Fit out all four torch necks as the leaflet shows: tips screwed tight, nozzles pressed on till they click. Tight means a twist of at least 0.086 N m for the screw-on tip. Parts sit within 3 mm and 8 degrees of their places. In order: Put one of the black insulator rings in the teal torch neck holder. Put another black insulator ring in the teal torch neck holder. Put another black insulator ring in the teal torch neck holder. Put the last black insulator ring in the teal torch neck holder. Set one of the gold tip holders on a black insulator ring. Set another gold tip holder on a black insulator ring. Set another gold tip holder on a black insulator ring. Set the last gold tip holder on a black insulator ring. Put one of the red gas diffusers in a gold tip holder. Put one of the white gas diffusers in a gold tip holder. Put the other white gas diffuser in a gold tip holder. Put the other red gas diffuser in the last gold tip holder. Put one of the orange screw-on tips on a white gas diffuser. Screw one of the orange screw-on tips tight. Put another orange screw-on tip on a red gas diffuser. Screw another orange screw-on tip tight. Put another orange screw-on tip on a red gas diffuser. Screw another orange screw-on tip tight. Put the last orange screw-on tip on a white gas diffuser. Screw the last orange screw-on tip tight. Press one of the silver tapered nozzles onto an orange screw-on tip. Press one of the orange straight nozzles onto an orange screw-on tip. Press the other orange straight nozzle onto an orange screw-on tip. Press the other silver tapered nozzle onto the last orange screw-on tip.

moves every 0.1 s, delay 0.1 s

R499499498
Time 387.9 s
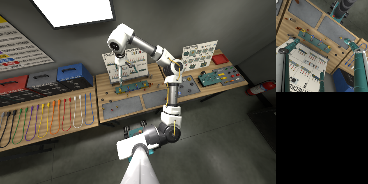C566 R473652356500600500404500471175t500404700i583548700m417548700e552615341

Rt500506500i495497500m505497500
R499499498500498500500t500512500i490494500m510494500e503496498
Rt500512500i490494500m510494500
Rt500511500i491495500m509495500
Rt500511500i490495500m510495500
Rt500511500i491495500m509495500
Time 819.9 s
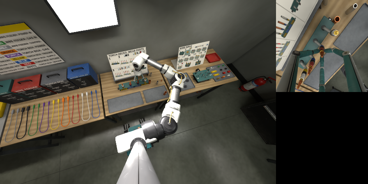C566 R498725386500600500560500420021t500483700i515508700m486508700e578660348

R499498498501430500500
R499499498500430500500
R499499498500430500500
R499499499500430500500
R499499499500430500500
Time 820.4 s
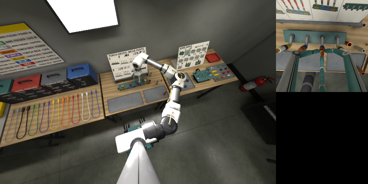C566 R498724386500600500600500498021t500483700i515508700m486508700e578659348

R500499499500431500500
R500499499500431500500
R499498499500431500500
R499498498500430500500
R499498498500430500500
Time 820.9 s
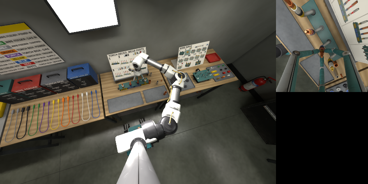C566 R498724386500600500555500583021t500483700i515508700m486508700e578659348

R499499498500431500500
R500499499500437500500e503497499
R500499499500446500500t500503500i497499500m503498500
R500498499500463500500t500505500i495498500m505497500
R499499498500479500500t500505500i495498500m505497500
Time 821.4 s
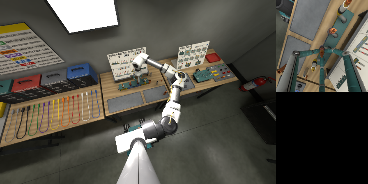C566 R498724386500600500464500593015t500486700i512507700m488506700e579657348

R499499498500491500500t500505500i495497500m505497500
Rt500501500i495497500m501500500
R499499499t500503499i497498499m504498498
Rt500507497i493496496m510494495
Rt500509496i490494495m513493494
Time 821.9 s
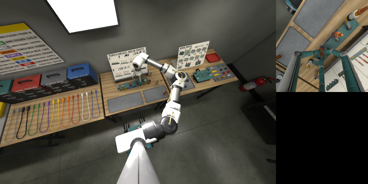C566 R498724386500600500457500590009t500489699i509506699m490505700e579657348

Rt500509497m512494496
R499498499500509500500m511494496
R499498499500523500500
R499498499500541500500
R499498498500555500500
R499499498500564500500
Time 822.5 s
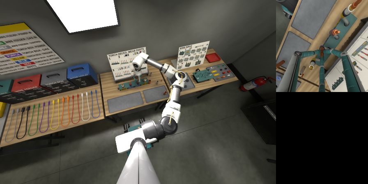C566 R498724386500600500485500599009t500489699i509505699m491506700e578658348

R499499498500568500500
R499499499500569500500t500509497i488494495m512491495
R499498499500570499500t500510497i487494495m513490495e500500500
R499498499500570499500t500511496i485493494m514489494
R498498499500570499500
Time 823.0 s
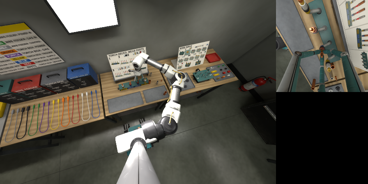C566 R498725386500600499574501568009t500489699i509505699m491506700e578659348

R499499499501570500500i486492494
R499499498501570500500
R499498498501570500500
R499498499500569500500
R499499499500569500500
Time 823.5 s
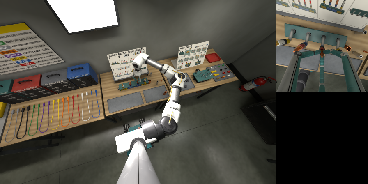C566 R498725386500600500596500474008t500490699i509506699m491506700e578660348

R499499499500569500500e500501500
R498498499500570500500
R498498499500570500500
R498498499500570500500
R499498498500570500500
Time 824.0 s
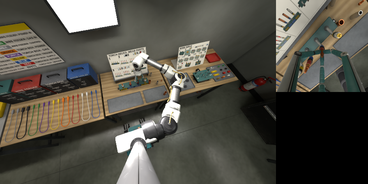C566 R498725386500600500529500404008t500490699i509506699m491506700e578661348

R499499499500570500500
R499499499500570500500
R499499499500569499500e500501500
R499498499500569499500i484493494
R499498499500569499500
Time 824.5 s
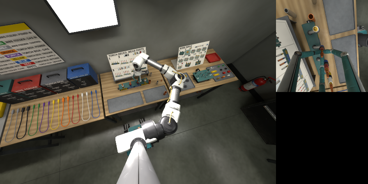C566 R498725386500600500435500424008t500489699i510505699m491506700e578661348

R499499499500570500500
R499499499500566500500
R499499499500560500500
R498498499500546500500t500505498i492497497m507495497
R498498499500529500500t500501500i500500501m500501500
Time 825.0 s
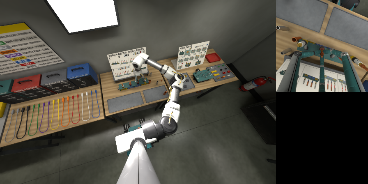C566 R498725386500600500400500508009t500489699i509505699m491505700e578663348

R499498499500514500500t500499500i501501500m499501500
R499499498t500499500i501501500m498501500
R499499498t500499499i501502499m498501500
Rt500498500i502502500m498501500
Rt500497500i503502500m497502500
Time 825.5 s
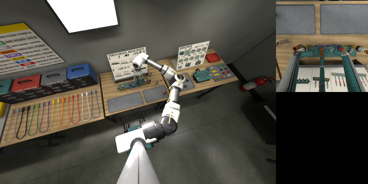C566 R498724386500600500404500526014t500486699i512507699m489507700e578663348

hold
Rt500499500m497501500
hold
hold
R500499499
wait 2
R500499498501485500500
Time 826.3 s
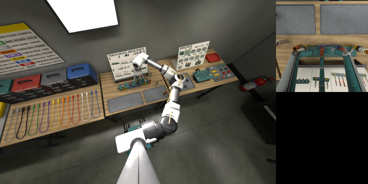C566 R498724386500600500404500526021t500483699i514508700m485509700e578663348

R499499498501468500500
R499499498500450500500
R499499499500440500500
R499499499500434500500e501495500
R499499499500432500500
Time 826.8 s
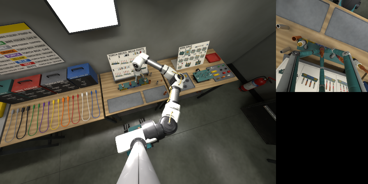C566 R498725385500600500404500471021t500483699i514508700m485509700e578662348

R500498499501431500500
R500499499501431500500
R500499499500431500500
R500499498500431500500
R499498498500431500500
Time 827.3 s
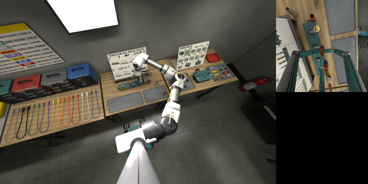C566 R498725386500600500483500402021t500483699i514508700m485509700e578661348

R499499498501431500500
R499499499501431500500
R499499499500431500500
R499498499500431500500
R499498498500431500500
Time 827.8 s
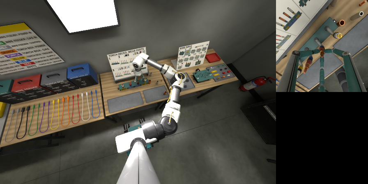C566 R498725386500600500566500425021t500483699i514508700m485509700e578660348

R499498498500431500500e501495500
R500498499500431500500
R500499499500431500500
R500499499500431500500
R499499499500431500500
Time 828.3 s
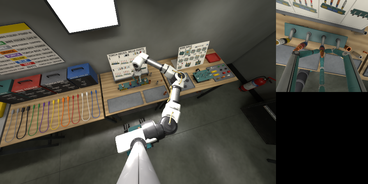C566 R498725386500600500599500515021t500483699i514508700m485509700e578659348

R499499499500430500500
R499499498500430500500
R499499498500431500500
R500498498500431500500
R500498499500432500500
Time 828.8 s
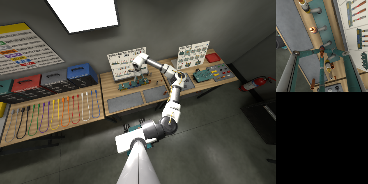C566 R498725386500600500540500592021t500483699i514508700m485509700e578658348

R499499499500437500500
R499499499500446500500t500502500i497498500m503498500
R499499499500463500500t500505500i495497500m505497500
R499499499500479500500m505497500
Rt500505500i495497500m505497500
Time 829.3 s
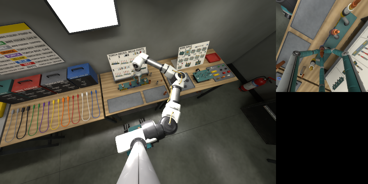C566 R498725386500600500464500593013t500487699i511506700m489507700e579658348

Rt500499500i495497500m506497500
Rt500503499i496497498m505497498
Rt500508497i491495495m510495495
R500499498t500512495i486492493m514492493
Rt500512496
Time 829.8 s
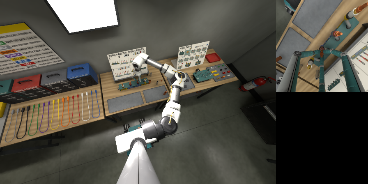C566 R498725386500600500460500592009t500489699i509505699m491505700e578658348

R500498498500508500500m514492494
R499498498500523500500t500510497e503497499
R499498499500541500500
R499498499500555500500
R499498498500563500500
R499498498500567500500
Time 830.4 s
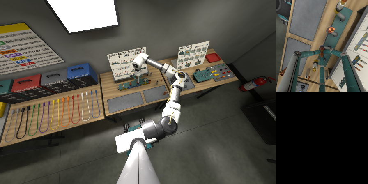C566 R498725386500600500506500600009t500489699i509505699m491506700e579658348

R499498498500569500500
R499498498500569500500
R499498498500569500500m513490494
R499498499501569500500
R499498499501569500500
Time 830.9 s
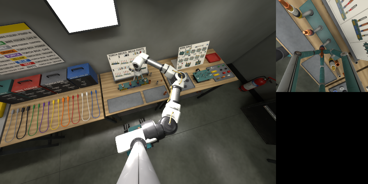C566 R498725385500600499591500541009t500489699i509505699m491506700e579659348

R499498499500570500500
R499498499500570500500e500500500
R499498499500569500500
R498498499500569500500
R499498499500569500500
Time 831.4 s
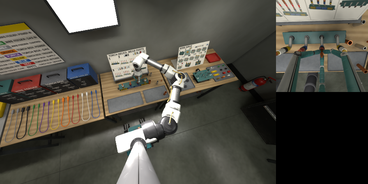C566 R498725385500600500588500453009t500489699i509505699m491506700e579660348

R499498499500569500500
R499498499500569499500
R499498499500569499500
R499498499500570500500
R499498499500570500500
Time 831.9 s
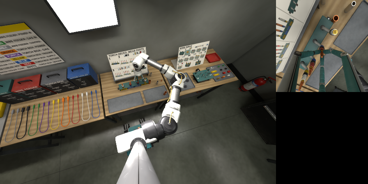C566 R498725385500600500509500400009t500489699i509505699m491506700e578661348

R499498499500569500500
R499499499500569500500e500500500
R499498499500569499500i485493494m513489494
R499498499500569499500
R499498499500569500500
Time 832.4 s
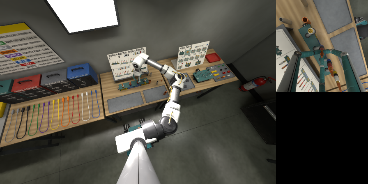C566 R498725385500600500415500447009t500489699i509505699m491505700e578662348

R500498499500566500500
R500498499500559500500
R500498499500546500500t500505498i492496497m506495497
R499498499500529500500t500499500i500499500m501500500
Ri501500500m499500500
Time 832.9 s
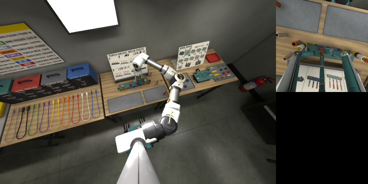C566 R498725386500600500403500522010t500488699i510505700m491506700e578663348

R499499498500505500500t500499500i501501500m498500500
R499499498t500498500i501501500m498500500
Rt500497500i501502500m498501500
Rt500497500i503502500m497502500
Rm497502500
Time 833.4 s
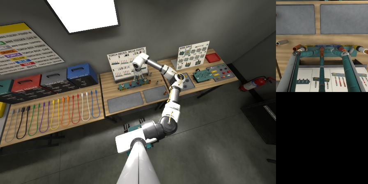C566 R498725386500600500404500527017t500484699i513507700m488507700e578663348

R500499499500497500500
R500499499500484500500
R500499499500468500500
R499499498501451500500
R499498498501439500500
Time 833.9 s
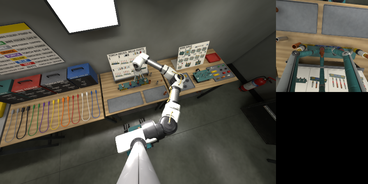C566 R498725386500600500400500497020t500483699i514508700m486508700e578663348

R499498498501433500500
R499498499500430500500
R499499499500430499500
R499499499500429500500e501495500
R499499499501429500500
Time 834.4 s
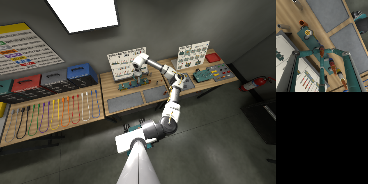C566 R498725386500600500439500421020t500483699i515508700m486508700e578662348

R500498499501429500500
R500499498500430500500
R500499498500430500500
R499499499500430500500
R499498499500429500500
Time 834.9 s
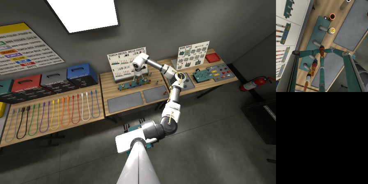C566 R498725386500600500545500411020t500483699i515508700m486508700e579660348

R499498499500429500500
R499498498500429500500
R499499498500430500500
R499499498500430500500
R499499499500430500500
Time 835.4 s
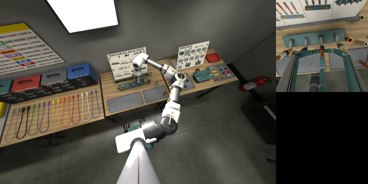C566 R498725386500600500600500492020t500483699i515508700m486508700e578660348

R499499499500429501500e503497499
R500499499500429501500
R500499499500429500500
R500499498500430500500
R499499499500430500500
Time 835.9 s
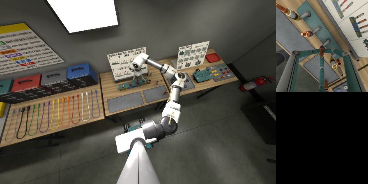C566 R498725386500600500567500575020t500483699i515508700m486508700e578659348

R499498499500430500500
R500498499500431500500
R500498498500436500500
R499499498500445500500t500502500i497498499m504498499
R499499499500462500500t500504500i495497499m505497499
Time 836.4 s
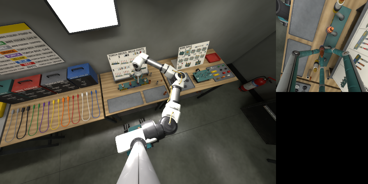C566 R498725386500600500468500595019t500484699i514508700m486508700e579658348

R499499499500478500500t500504500i495498500m505497500
Rt500504500i496498500m504498500
Rt500499500i499500500m501500500
Rt500504498i495497497m506497497
Rt500508497i490494495m511494495
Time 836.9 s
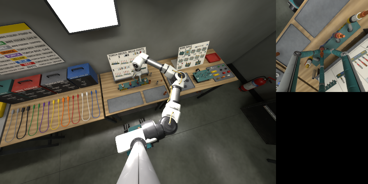C566 R498725386500600500450500587010t500488699i509506699m490505699e578658348

Rt500511496i486492494m514492494
Rt500510497
R499498498501509500500
R499498498500524500500t500506498i492495497m509495496e503498499
R499498498500542500500
R499498499500556500500
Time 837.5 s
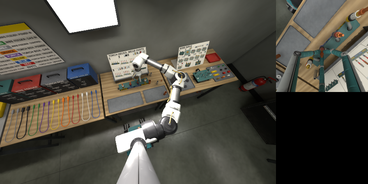C566 R498725386500600500464500593009t500489698i510505699m491506699e579658348

R499498499500564500500i491496497
R499499498500568500500
R499499498500570500500t500507498i489496496m510493496
R499498498500571500500t500508497i488495495m511492495
R499498499500571500500t500509497i486494495m513491495
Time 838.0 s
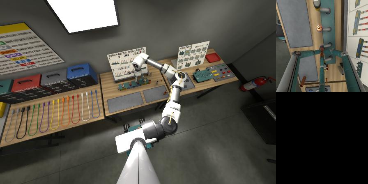C566 R498725385500600499554501584009t500489698i509505699m491506699e578659348

R499498499500571500500
R499498499500571499500
R499499499500571499500e500500500
R499499499501570499500
R499498499501570500500
